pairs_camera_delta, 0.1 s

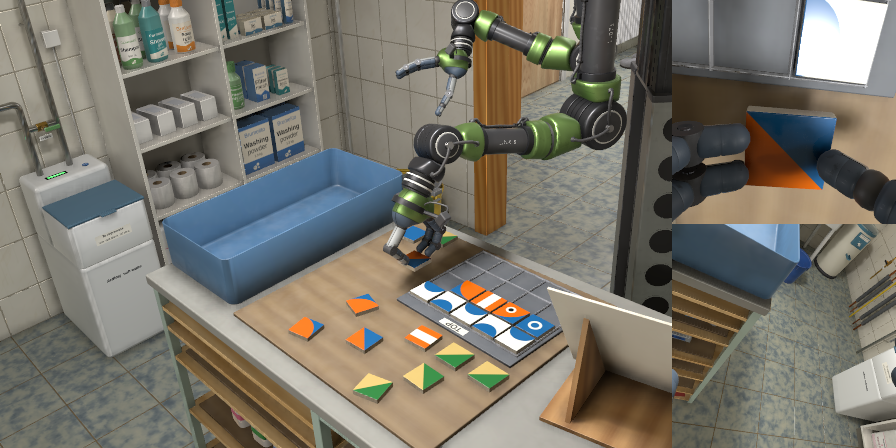R 220 -345 1885, -74 67 -2, -65 -72 24, 126, tips 0 -75 146, 12 74 147, -12 74 147. L 156 69 1434, 8 88 47, -77 35 -53, 36, tips 0 27 130, 12 -26 131, -12 -26 131. Base. Camera 815, -10 -87 -48

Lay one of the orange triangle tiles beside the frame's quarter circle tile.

R: position x=+0 y=+0 z=+0 thumb thumb_x=+0 thumb_y=+0 thumb_z=+0 index index_x=+0 index_y=+0 index_z=+0 middle middle_x=+0 middle_y=+0 middle_z=+0 | L: position x=+49 y=+17 z=-19 rotation rx=-0.4 ry=+1.0 rz=+0.4 grip=-15 thumb thumb_x=+0 thumb_y=-8 thumb_z=-3 index index_x=+0 index_y=+6 index_z=-2 middle middle_x=+0 middle_y=+6 middle_z=-2 | base forward=+0 left=+0 turn_left=+0.0
